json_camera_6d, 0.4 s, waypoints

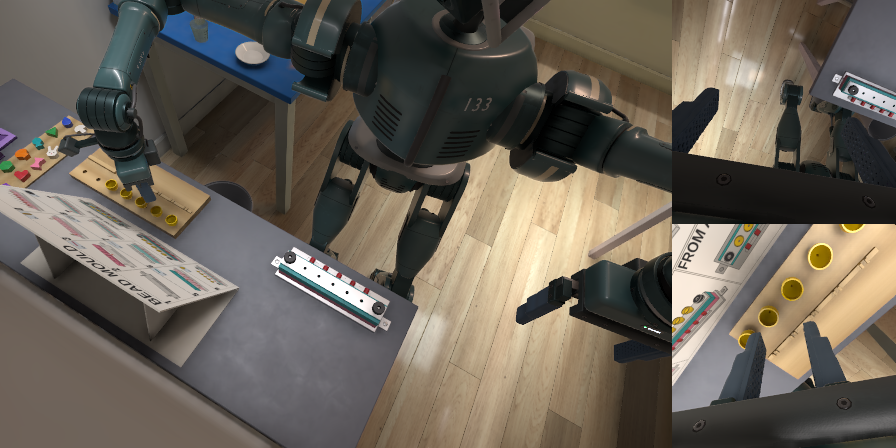R -379 -73 767, -13 49 86, -40 -82 41, 35. L 281 128 450, -12 49 86, -93 -36 7, 110. Base. Camera 773, 13 -49 -86
{"right": {"position": [-0.379, -0.073, 0.767], "rotation": [-0.906, 0.297, -0.301, -0.404, -0.819, 0.407], "gripper": 0.035}, "left": {"position": [0.281, 0.128, 0.450], "rotation": [-0.343, 0.797, -0.498, -0.931, -0.358, 0.068], "gripper": 0.110}, "base": [0.000, 0.000, 0.000]}

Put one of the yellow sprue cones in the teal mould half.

{"right": {"position": [-0.474, -0.110, 0.781], "rotation": [-0.970, 0.116, -0.215, -0.206, -0.864, 0.460], "gripper": 0.035}, "left": {"position": [0.281, 0.128, 0.449], "rotation": [-0.343, 0.796, -0.498, -0.931, -0.358, 0.069], "gripper": 0.110}, "base": [0.000, 0.000, 0.000]}
